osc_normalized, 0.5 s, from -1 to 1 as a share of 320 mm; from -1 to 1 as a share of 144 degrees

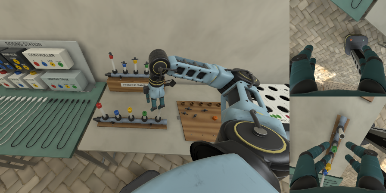R 368 -228 1005, 0 0 -100, -98 20 0, 36, tips 19 -26 131, 19 26 131, -19 27 131, -19 -27 131. L 328 377 1068, 0 0 -100, 0 -100 0, 112, tips 19 66 131, 19 -66 131, -19 -66 131, -19 66 131. Base. Head -29 47. Camera 123 -38 1388, 59 -34 -73, -49 -87 0

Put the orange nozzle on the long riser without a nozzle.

[-0.175, -0.361, -0.099, 0.000, 0.000, 0.000, 0.35, 0.000, 0.000, 0.000, 0.000, 0.000, 0.000, 0.000, 0.000, 0.000, 0.000, 0.000, 0.000, -0.001, -0.003, 0.001, 0.000, 0.000, 0.000, -1.00, 0.000, 0.000, 0.000, 0.000, 0.000, 0.000, 0.000, 0.000, 0.000, 0.000, 0.000, 0.000, 0.000, 0.000, 0.000, 0.000, 0.000]
